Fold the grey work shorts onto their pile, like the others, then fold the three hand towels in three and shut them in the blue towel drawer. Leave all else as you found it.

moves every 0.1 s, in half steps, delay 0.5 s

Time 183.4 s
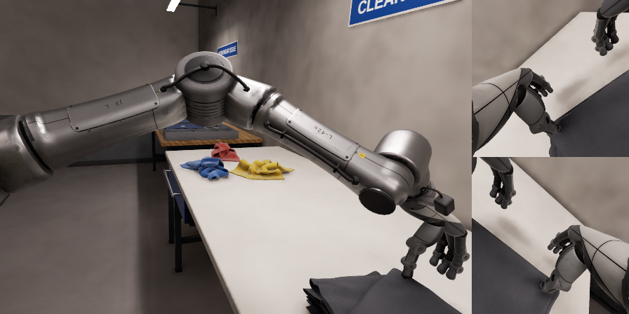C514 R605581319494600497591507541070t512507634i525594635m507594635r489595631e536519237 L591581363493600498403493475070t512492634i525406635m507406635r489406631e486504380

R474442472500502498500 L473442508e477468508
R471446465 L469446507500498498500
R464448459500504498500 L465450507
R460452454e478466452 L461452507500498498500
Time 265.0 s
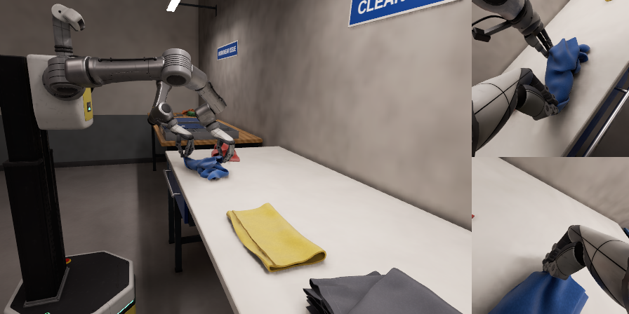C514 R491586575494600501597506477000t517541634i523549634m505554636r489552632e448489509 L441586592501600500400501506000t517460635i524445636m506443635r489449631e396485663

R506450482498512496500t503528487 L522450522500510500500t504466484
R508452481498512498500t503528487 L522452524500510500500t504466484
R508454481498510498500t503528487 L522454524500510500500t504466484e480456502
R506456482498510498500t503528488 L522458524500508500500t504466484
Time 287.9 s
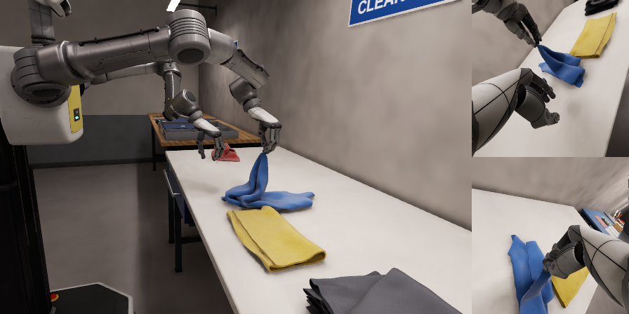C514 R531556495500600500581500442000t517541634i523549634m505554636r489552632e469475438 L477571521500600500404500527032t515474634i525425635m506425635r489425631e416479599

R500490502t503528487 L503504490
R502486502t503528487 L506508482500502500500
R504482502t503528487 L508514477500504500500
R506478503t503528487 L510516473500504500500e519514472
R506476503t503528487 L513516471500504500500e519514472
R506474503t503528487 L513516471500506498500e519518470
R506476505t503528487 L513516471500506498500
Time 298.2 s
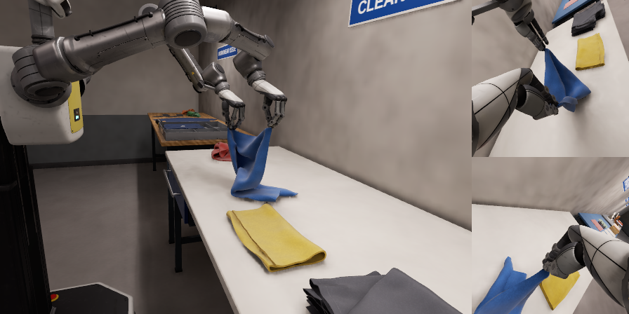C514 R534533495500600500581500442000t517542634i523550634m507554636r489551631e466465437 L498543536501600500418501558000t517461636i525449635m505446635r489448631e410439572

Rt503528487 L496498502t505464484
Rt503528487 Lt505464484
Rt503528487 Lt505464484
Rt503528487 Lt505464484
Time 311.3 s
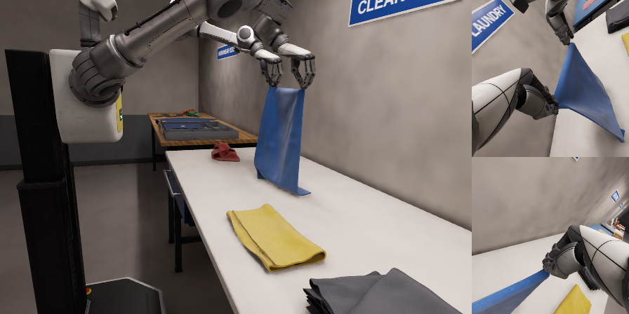C514 R560500505522597508580487442000t517541634i523550634m509553636r489551632e489447439 L540500563521597508420513558000t517460636i524449635m505446635r489448631e430438605

R463536489497500508500t503528487 L463536489497500508500t505465484
R463534489497500508500t503528487 L463536489497500506500t505465484
R465530489497500508500t503528487 L465532489497500506500t505465484
R469526489497500506500t503528487 L469526491497500506500t505465484
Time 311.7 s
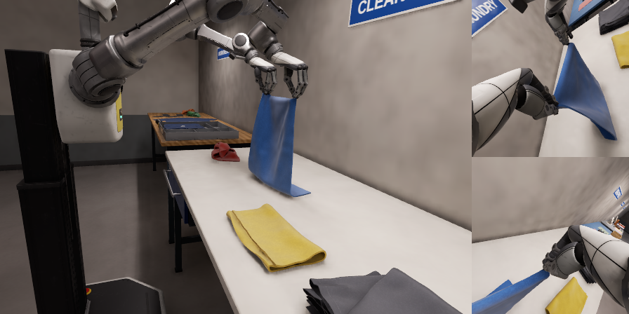C514 R553509503516599506581490442000t517541634i523550634m509553636r489551632e489449436 L533509560516599506419510558000t517460636i525449635m505446635r489448631e428438606

R477520492498500504500t503528487 L476518494t505465484
R484512495498500504500t503528488 L482510496500500504500t505465484
Rt503528488 L490504497t505465484
Rt503528487 Lt505465484
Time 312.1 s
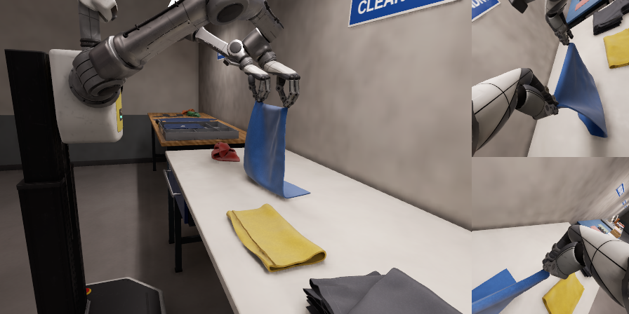C514 R546517500511599504581493442000t517541634i523550634m509553636r489551631e490451433 L525517558512599504419507558000t517460636i525449635m505446635r489448631e427438608

R496498500t503528487 Lt505465484
R496498500t503528487 Lt505465484
Rt503528487 Lt505465484
Rt503528487 Lt505465484
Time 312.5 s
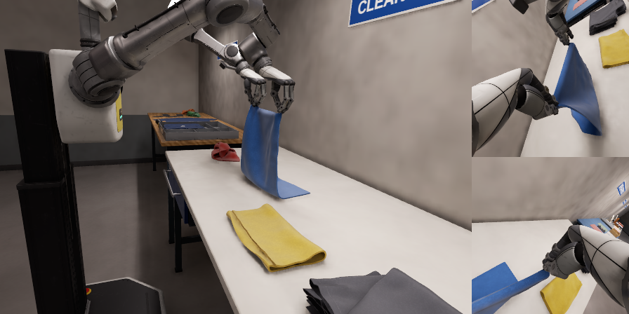C514 R542521499508600503581495442000t517541634i523550634m509553636r489551632e490452431 L521521557508600503419505558000t517460636i525449635m505446635r489448631e427438608

Rt503528487 Lt505465484
Rt503528487 L498496500t505465484
Rt503528487 Lt505465484
Rt503528487 Lt505465484
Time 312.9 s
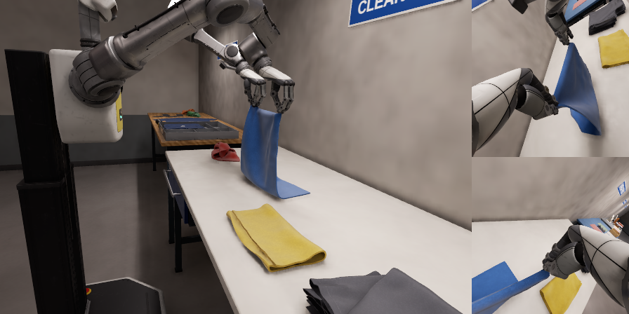C514 R542521499508600503581495442000t517541634i523550634m509553636r489551632e490452431 L521521556508600503419505558000t517460636i525449635m505446635r489448631e427438608

Rt503528487 Lt505465484
Rt503528487 Lt505465484
Rt503528487 Lt505465484
Rt503528487 Lt505465484
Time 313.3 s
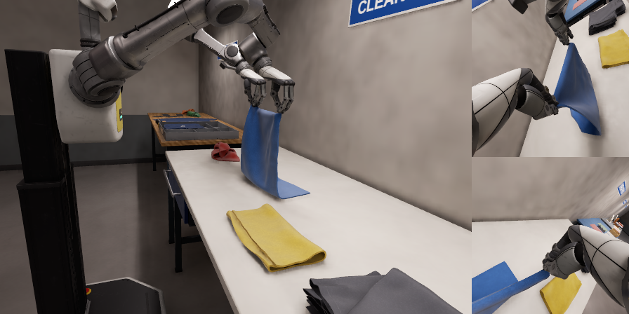C514 R542521499508600503581495442000t517541634i523550634m509553636r489551632e490452431 L521521556508600503419505558000t517460636i525449635m505446635r489448631e427438608

Rt503528487 Lt505465484
Rt503528487 Lt505465484
Rt503528487 Lt505465484 B493500500
Rt503528487 Lt505465484 B480500500
Rt503528487 Lt505465484 B464500500
Rt503528487 Lt505465484 B452500500
Rt503528487 Lt505465484 B445500499
Rt503528488 Lt505465484 B446500499
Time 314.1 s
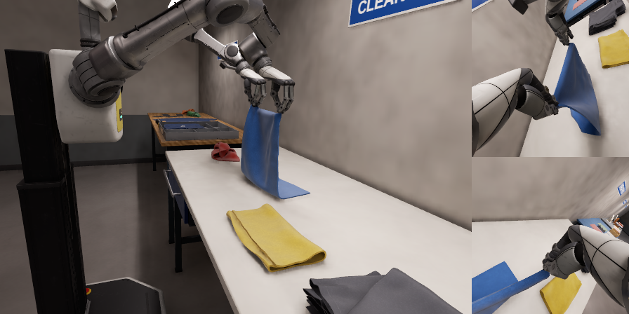C514 R542521499508600503581495442000t517541634i523550634m509553636r489551632e490452431 L521521556508600503419505558000t517460636i525449635m505446635r489448631e427437608

Rt503528488 Lt505465484 B454500500
Rt503528487 Lt505465484 B466500500
Rt503528487 Lt505465484 B483500500
Rt503528487 Lt505465484
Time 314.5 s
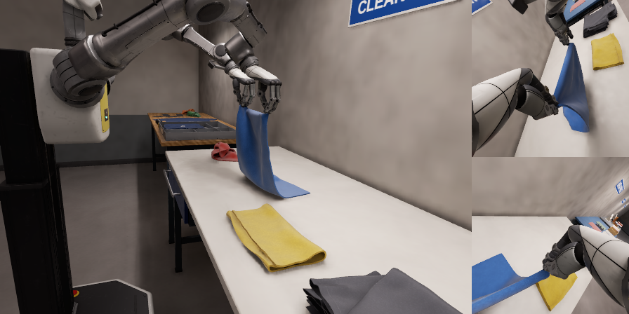C514 R527521493508600503581495442000t517541634i523550634m509553636r489551632e477452426 L506520551508600503419505558000t517460636i525449635m505446635r489448631e414437604

Rt503528487 Lt505465484
Rt503528487 Lt505465484
Rt503528487 Lt505465484
Rt503528487 Lt505465484
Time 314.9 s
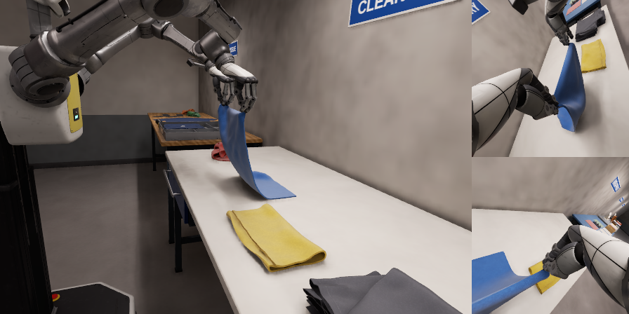C514 R510520487508600503581495442000t517541634i523550634m509553636r489551632e460452421 L489520545509600503419505558000t517460636i525449635m505446635r489448631e397438597

Rt503528487 Lt505465484
Rt503528487 Lt505465484
Rt503528487 Lt505465484
Rt503528487 Lt505465484
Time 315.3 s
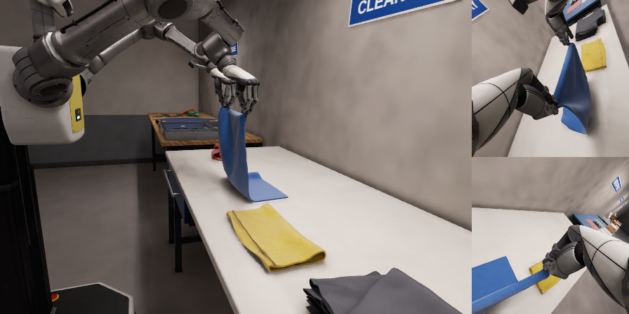C514 R511521488508600502581495442000t517541634i523550634m509553636r489551632e459452420 L491521545508600503419505558000t517460636i525449635m505446635r489448631e396438597

Rt503528487 Lt505465484
Rt503528487 Lt505465484
Rt503528487 Lt505465484
Rt503528487 Lt505465484
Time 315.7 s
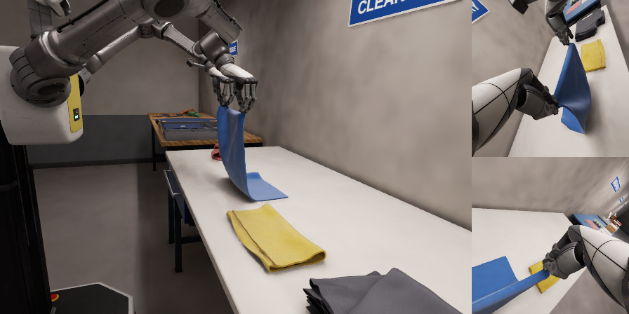C514 R510521487508600503581495442000t517541634i523550634m509553636r489551632e458452420 L490520545508600503419505558000t517460636i525449635m505446635r489448631e395437597

Rt503528487 Lt505465484
Rt503528487 Lt505465484
Rt503528487 Lt505465484
Rt503528487 Lt505465484
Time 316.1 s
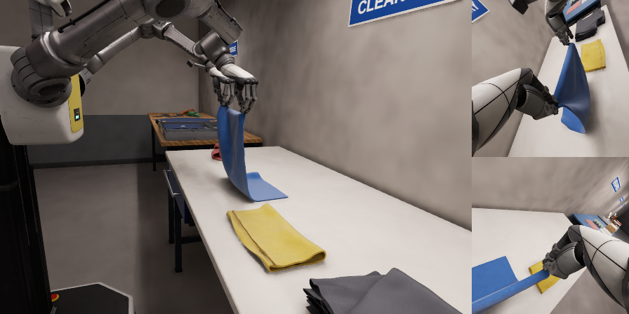C514 R510521487508600503581495442000t517541634i523550634m509553636r489551632e458452420 L490520545508600503419505558000t517460636i525449635m505446635r489448631e395437597

Rt503528487 Lt505465484
Rt503528487 Lt505465484
Rt503528487 Lt505465484
Rt503528487 Lt505465484
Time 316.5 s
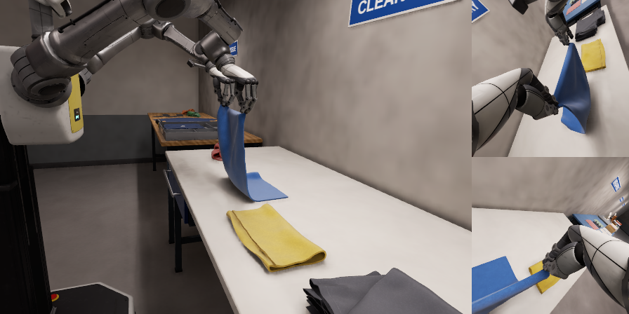C514 R510521487508600503581495442000t517541634i523550634m509553636r489551632e458452420 L490521545508600503419505558000t517460636i525449635m505446635r489448631e395438597

Rt503528487 Lt505465484
Rt503528487 Lt505465484
Rt503528487 Lt505465484
Rt503528487 Lt505465484
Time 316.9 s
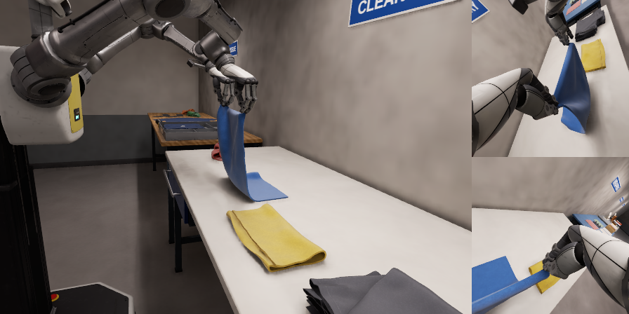C514 R510521487508600503581495442000t517541634i523550634m509553636r489551632e458452420 L490520545508600503419505558000t517460636i525449635m505446635r489448631e395437597

Rt503528487 Lt505465484
Rt503528487 Lt505465484
R496500500t503528487 L496500500t505465484
R492504499t503528487 L492506499t505465484
R488514497500500502500t503528487 L486514497500502502500t505465484
R482524494t503528487 L480522494500504502500t505465484
R475532492500500502500t503528487 L477532492500504502500t505465484
R471538489498500504500t503528487 L473540492498504504500t505464484
R469542489t503528487 L469542491498506504500t505465484
R469542491498500504500t503528487 L469542491500506504500t505465484
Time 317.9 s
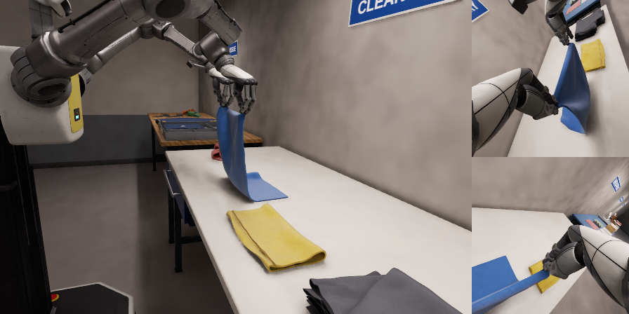C514 R510522487508600503581495442000t517541634i523550634m509553636r489551632e458452420 L489522545508600503419505558000t517460636i525449635m505446635r489448631e395438597

R469542491500500504500t503528487 L468544493500506504500t505465484
R469542491499500506500t503528487 L467544491498506504500t505465484
R469542491t503528487 L469542491498506504500t505465484
R469542491498500504500t503528487 L469542491498506504500t505465484
